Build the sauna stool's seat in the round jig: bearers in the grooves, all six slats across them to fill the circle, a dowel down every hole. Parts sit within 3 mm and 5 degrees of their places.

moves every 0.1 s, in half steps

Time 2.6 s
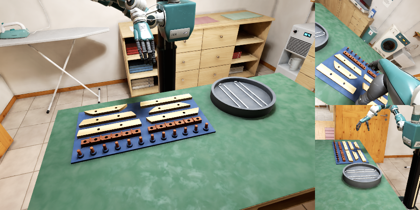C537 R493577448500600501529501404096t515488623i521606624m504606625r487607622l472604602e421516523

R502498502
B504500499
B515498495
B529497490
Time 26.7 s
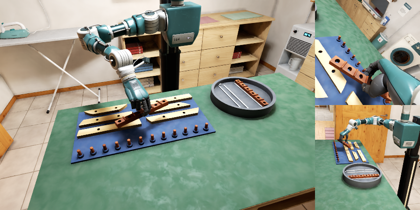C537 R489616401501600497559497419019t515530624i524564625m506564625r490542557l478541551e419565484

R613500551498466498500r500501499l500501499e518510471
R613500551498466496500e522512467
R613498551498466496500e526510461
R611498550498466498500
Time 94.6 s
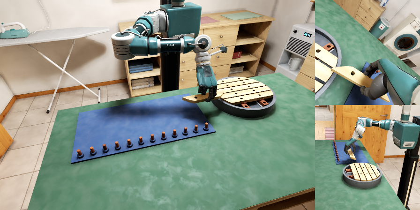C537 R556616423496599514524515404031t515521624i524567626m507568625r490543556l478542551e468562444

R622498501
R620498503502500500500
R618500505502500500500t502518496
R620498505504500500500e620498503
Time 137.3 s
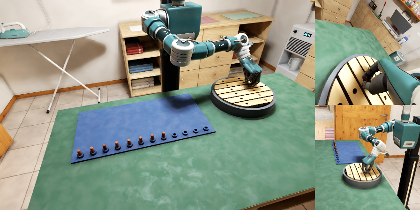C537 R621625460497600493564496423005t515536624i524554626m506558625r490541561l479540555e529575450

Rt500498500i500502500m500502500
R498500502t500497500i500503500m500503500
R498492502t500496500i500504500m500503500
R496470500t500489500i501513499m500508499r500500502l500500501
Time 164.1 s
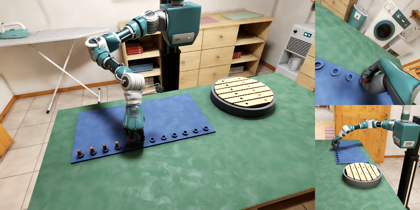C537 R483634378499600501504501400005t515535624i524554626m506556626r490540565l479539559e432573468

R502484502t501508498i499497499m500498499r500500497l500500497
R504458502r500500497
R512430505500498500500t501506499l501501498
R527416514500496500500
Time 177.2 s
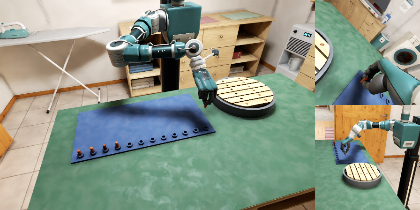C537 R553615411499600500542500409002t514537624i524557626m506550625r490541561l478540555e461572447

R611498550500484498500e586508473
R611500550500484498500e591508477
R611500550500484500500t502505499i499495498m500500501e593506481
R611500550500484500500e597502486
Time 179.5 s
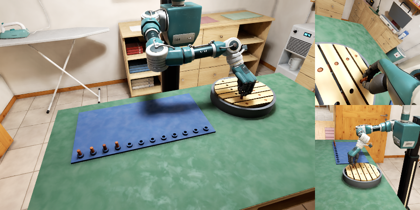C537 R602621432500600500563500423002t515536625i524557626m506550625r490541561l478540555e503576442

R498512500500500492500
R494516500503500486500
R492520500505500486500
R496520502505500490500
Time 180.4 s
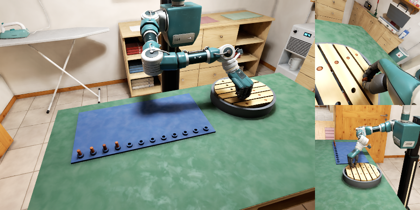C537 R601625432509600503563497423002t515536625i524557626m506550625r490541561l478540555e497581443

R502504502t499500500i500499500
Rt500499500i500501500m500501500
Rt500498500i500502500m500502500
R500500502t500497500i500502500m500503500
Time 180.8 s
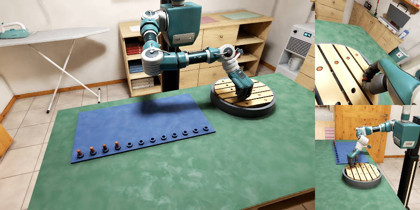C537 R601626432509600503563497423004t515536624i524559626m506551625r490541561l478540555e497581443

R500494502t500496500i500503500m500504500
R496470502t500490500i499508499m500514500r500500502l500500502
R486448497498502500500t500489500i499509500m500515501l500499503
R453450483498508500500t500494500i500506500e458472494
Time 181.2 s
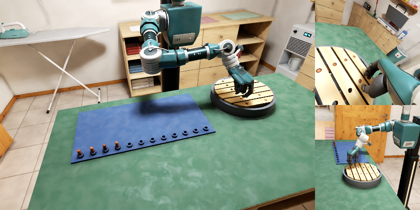C537 R599619431509600503563496422025t515526625i524567626m506565625r490541562l478540557e496579442

R418470467500512502500i500502500r500500502l501499503e428476496
R394486456500516502500
R388496456500516502500r499500502
R390500456500516504500
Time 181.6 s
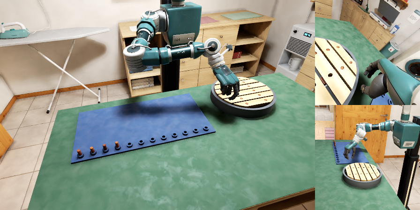C537 R580616423509600502555496416027t515525625i524568625m506567626r490541564l479539559e479576443

R392500456500516504500r500499501e409490521
R392498456500516504500r500499501e410486525
R390498456500516502500e410488531
R388500456500516502500e416494535
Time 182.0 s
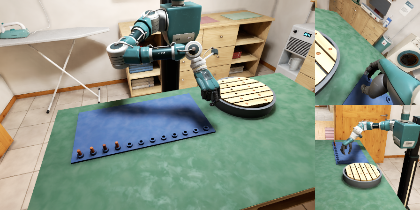C537 R555617413507600501544498410027t515525625i524568625m506567626r490540566l479539559e461574448

R390500456500518502500e420490537
R390500456500518504500e428488538
R390498456500516504500e432484540
R390498456500516504500
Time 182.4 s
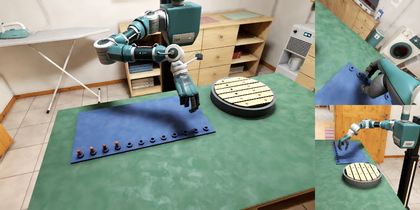C537 R532617403505600500533498406027t515525625i524568625m506567626r490540566l479539559e445572456

R390498456500516502500
R390498456500518502500
R390498454500518502500
R390500456500516504500
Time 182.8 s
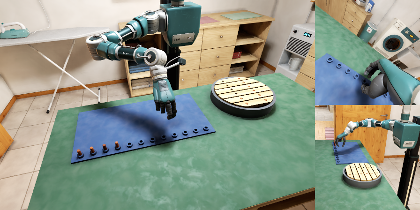C537 R510617394504600500522499402027t515525625i524568625m506567626r490540566l479539559e435570464

R390498456500516504500
R390498456500516502500e470486530
R390498456500518502500e474486527
R390498456500518502500e481490521
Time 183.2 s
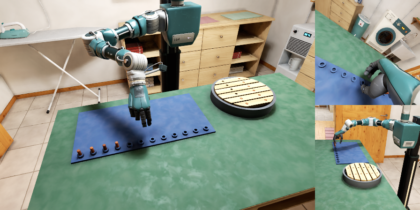C537 R487617384502600500510500400027t515525625i524568625m506567626r490540566l479539559e428568471

R390498456500516502500e485494517
R390498456500516502500
R394504458500516504500
R416526465500514504500
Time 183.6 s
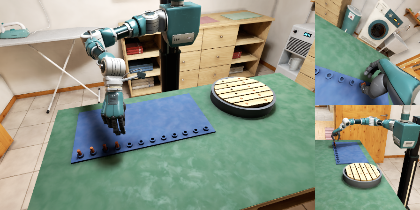C537 R465617375500600500499500400027t515525625i524568625m506567626r490540566l479539559e426567473

R439550474500510502500
R469560488
R490552497
R502530502
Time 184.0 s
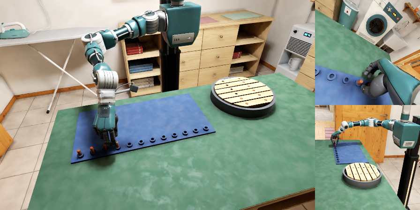C537 R459629372500600501496501400027t515525625i524568625m506567626r490540566l479539559e427570473

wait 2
R502498504
hold
R504504502t500506500i500495500m500494500
R506512502500500502500
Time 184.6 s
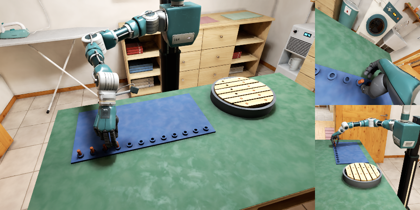C537 R459629372500600500496500400025t515526625i524567625m506566626r490540566l479539559e427570473

R506520502t500506500i500495500m500494500
R504524502t500505500i500495500m500494500
R502518504t500505500i500495500m500494500
R502508504t500505500i500495500m500494500
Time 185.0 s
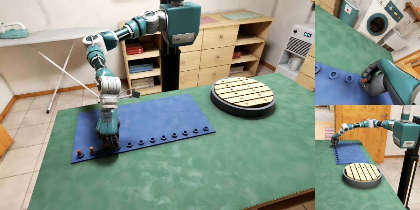C537 R460634372499600501496501400010t515534625i524560626m506558626r490540566l479539559e428572472

Rt500505500i500495500m500494500
Rt500505500i500494500m500494500
Rt500503499i500498499m500498499
Rt501506498i499498499m500499498r500500498l500500498
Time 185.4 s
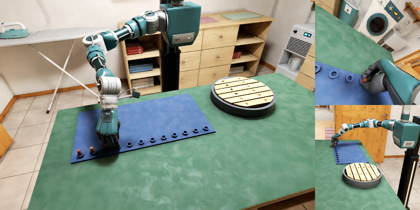C537 R460634373499600501496500400004t515536625i524556626m506553626r490540566l479539559e427572472

Rr500500497
Ri499498499l500500497
Rt500504498r500501498
hold
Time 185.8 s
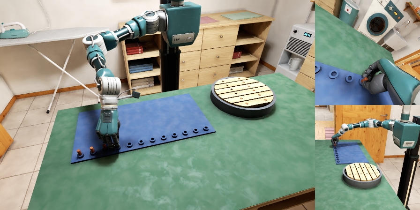C537 R460634373499600501496501400004t515537625i524558626m506554625r490540563l479539557e428572472

R504496502r500501498l500501499
hold
hold
hold
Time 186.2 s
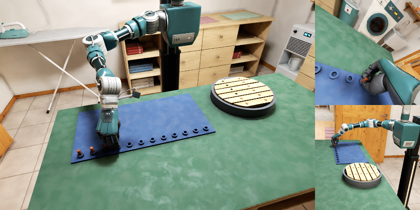C537 R460634373499600501496501400004t515537624i524558626m506554625r490541561l478540556e428572472

R502470504
R506442506
R519418513500498500500e494472502
R541416522500494500500
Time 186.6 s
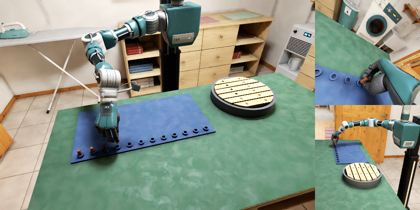C537 R461625373499600501496500400004t515537624i524558626m506554625r490541561l478540555e426569473

R568432534500490500500
R589460547500486500500
R603484554500484500500
R609494556500484500500
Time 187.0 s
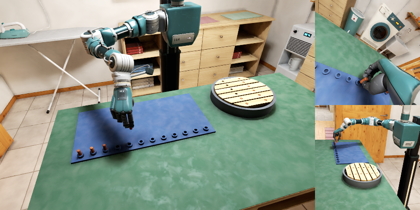C537 R477615381499600500505500400004t515537624i524558626m506554625r490541561l478540555e426567473

R611498556502484500500
R611500556502484500500e519502477
R609500556500484500500
R611498556500484500500
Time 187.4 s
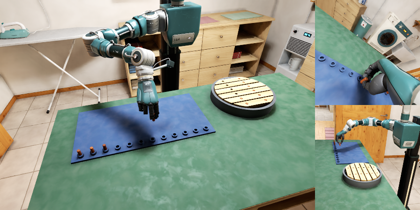C537 R499615392499600500516500401004t515537624i524558626m506554625r490541561l478540555e430567469

R611500556500482500500
R611500556502482500500
R609500556500484500500e544506460
R609498556500484498500
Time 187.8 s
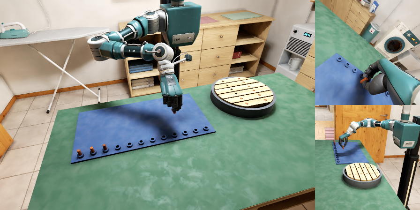C537 R521615403499600500528500404004t515537624i524558626m506554625r490541561l478540555e439570461

R609498556500484500500
R611500558502484500500
R611500556500484500500
R609500556500482500500e576508460
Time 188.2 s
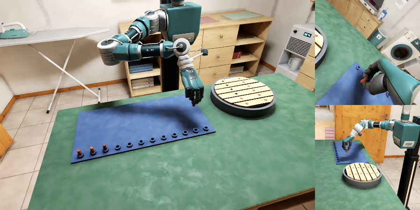C537 R544615414499600500538500408004t515537624i524558626m506554625r490541561l478540555e452572452

R609500556500482500500e582504463
R609498556500484500500e588502465
R611498556500484498500
R609500558500484498500
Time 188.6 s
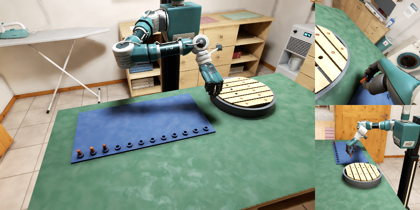C537 R565615425500600500549500413004t515537624i524558626m506554625r490541561l478540555e470573444

R609500558500484500500
R609500556500484500500e601500486
R611498556500484500500
R605500554500484498500
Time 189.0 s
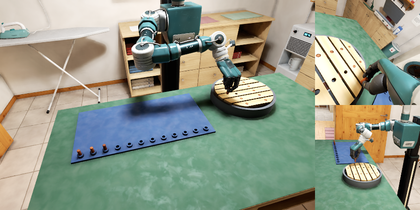C537 R585615435500600500557501418004t515537624i524558626m506554625r490541561l478540555e491574441

R582510543500488500500
R552516529500492500500i499496499m500499500l501500499
R525514515
R508504506498498498500
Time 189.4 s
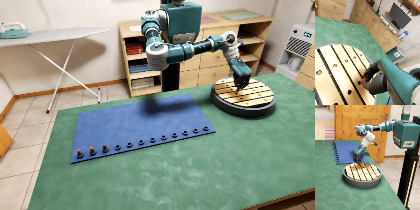C537 R600617442499600501563501423004t515537624i524557626m506554625r490541561l479540555e503576442

hold
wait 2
R502500502
hold
R502502502
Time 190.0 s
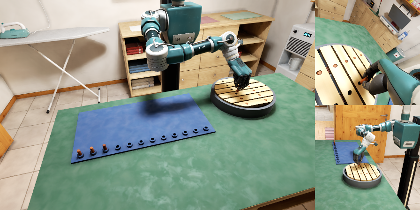C537 R600617442500600500564500423004t515537624i524557626m506554625r490541561l479540555e503576442

hold
hold
hold
R498506504
R498512506
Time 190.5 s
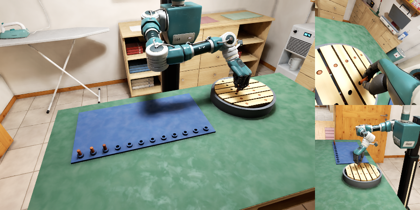C537 R600618443500600500564500423004t515537624i524557626m506554625r490541561l479540555e502576442

R498514504
R500512502
R500510502
R500512502
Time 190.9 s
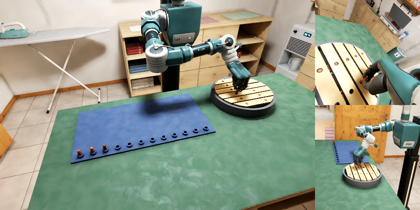C537 R599621443500600500564500423004t515537624i524557626m506554625r490541561l479540555e502578443

R498514504496500494500
R496516504495500488500
R496518506495500488500e478516503
R498520506496500492500
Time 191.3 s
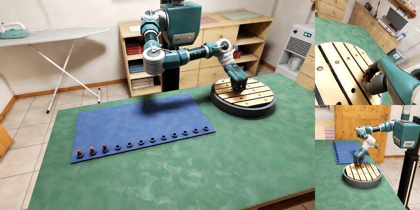C537 R599624443507600497564493423004t515537624i524557626m506554625r490541561l479540555e499581443

R500514504496500496500
hold
hold
Rt501503500i500498499
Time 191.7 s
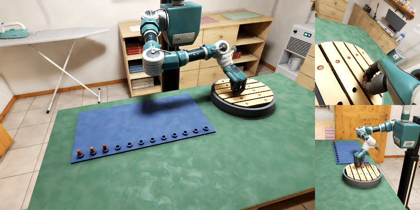C537 R599625443508600496563492423004t515537624i524557626m506554625r490541561l479540555e498582443

R500504502t500501500i500499500m500499500
Rt500499500i500501500m500501500
R502504502t500498500m500502500
R502502502t500497500i499502500m500502500
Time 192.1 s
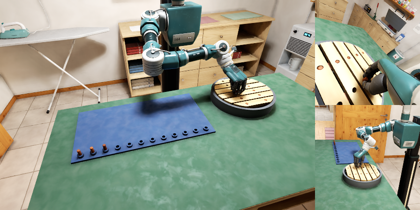C537 R599625443508600496563492423006t515536624i524559626m506555626r490541561l479540555e498582443

R500494502t500496500i500502500m500503500
R496470500t500492501i500506500m500507500r500500501l500500501
R486448495500502500500t500489500i500508499m500512499r500500502l500500502
R453450479500508500500t500493501m500510500r500499503l500499504
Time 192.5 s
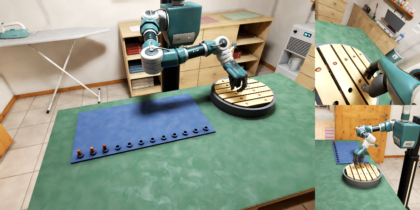C537 R597619442508600496563492422023t515527624i524566625m506565625r490541562l479540556e497579443

R418470463502512502500t500497500r500499503e422478496
R395488450502516502500r500499503l500500502e400484502
R393496448500516502500r500500502l500500501e395490510
R393500450500516502500e397494518
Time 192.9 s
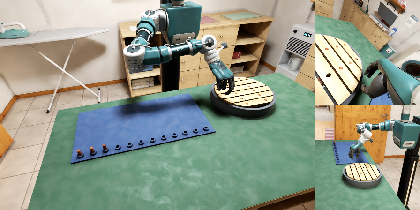C537 R576617432507600496554493416027t515526624i524568625m506568625r490540565l478539559e479576443

R393500450502516502500r500500501e396492524
R393498448502516502500e402486528
R393500448502516502500e404486535
R393498450500516502500e412486539
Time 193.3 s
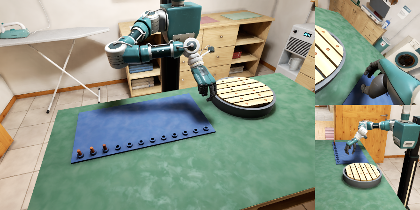C537 R554617421506600496544494411027t515526624i524568625m506568625r490540566l478539559e459574449

R391500450500516502500e417486543
R391500448502516502500
R391498448502516502500
R393498448502516502500
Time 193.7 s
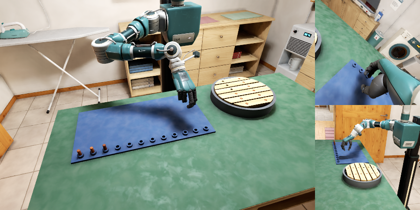C537 R531617410504600497534496406027t515526624i524568625m506568625r490540566l478539559e442571458

R393498450500516502500
R393500448500518502500
R391500450500518502500e451482545
R391498448502516502500
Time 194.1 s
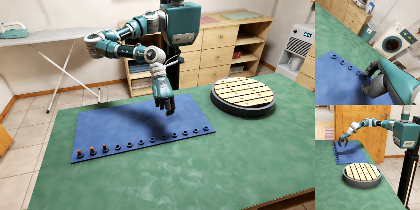C537 R509617400503600497523497403027t515526624i524568625m506568625r490540566l478539559e431569467

R393496448502516502500
R393498448502516502500
R393498450500516502500
R391498450500516502500
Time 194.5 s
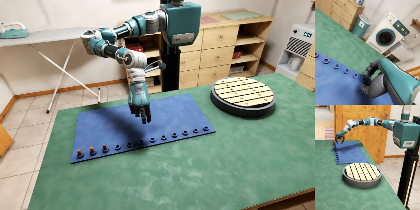C537 R487617389501600498512498401027t515526624i524568625m506568625r490540566l478539559e426567474

R393498450500516502500
R393498448502516502500
R393498448500516500500e498494502
R393500450500518500500e500490498
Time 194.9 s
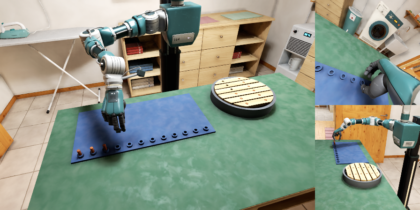C537 R464617378501600500501500400027t515526624i524568625m506568625r490540566l478539559e424566476

R395504452500516502500e504496494
R414526461500512502500
R439550472500510502500
R471560486
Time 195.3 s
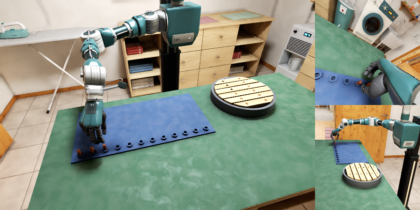C537 R449622371500600500493500400027t515526624i524568625m506568625r490540566l478539559e425567474

R490552495
R500530502
hold
hold
R502498504500500500500
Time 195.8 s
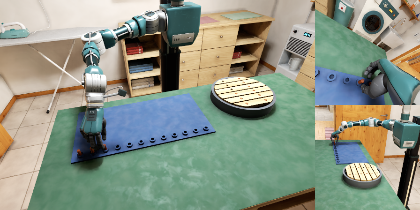C537 R447629370500600500492500400027t515526624i524568625m506568625r490540566l478539559e426569474

hold
hold
R502498502
hold
R502496502
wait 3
R504508502t500505500i500497501m500495500
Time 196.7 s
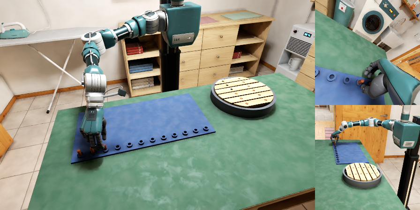C537 R447629370500600500492500400027t515526624i524568625m506568626r490540566l478539559e426569474

R506518500
R506524500t500505500i500496500m500494500
R504522502t500504500i500493500m500494500
R502514504t500504500m500494500
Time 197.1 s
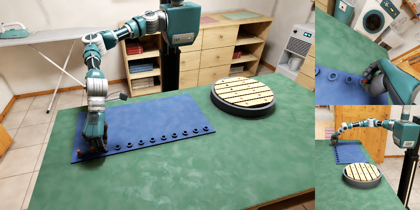C537 R448634370500600500492500400014t515532624i524562626m506560626r490540566l478539559e427570473

Rt500504500i500494500m500494500
Rt500504500i500493500m500494500
Rt500504500i500493500m500494500
Rt500501500i500493499m500494499
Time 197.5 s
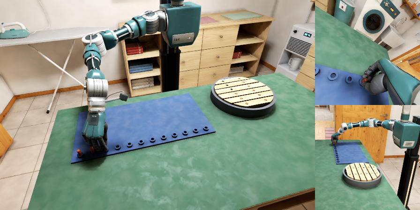C537 R448634370500600500492500400005t515535625i524556627m506554626r490540566l478539559e427571473

Rt500505498i499497498m500499498r500500499
Rr500500497l501501498
R502484502
R504458502m500499500r500500497l501500497
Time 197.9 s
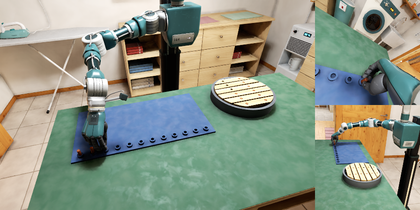C537 R448632369500600500492500400005t515536624i524556626m506554625r490540563l479540557e427571473

R512432509500498500500t501504499r500501498l500500498
R523418515
R546424529502494500500
R570442540502490500500
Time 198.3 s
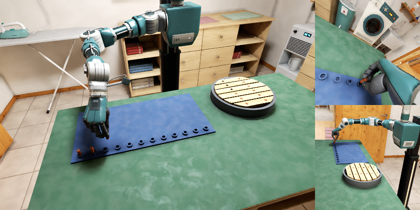C537 R454618373500600501495501400005t515536624i524556626m506554625r490541562l479540556e425567475

R589466551500486500500e491486510
R599486556500484502500
R601496558500484500500
R603500558500486500500
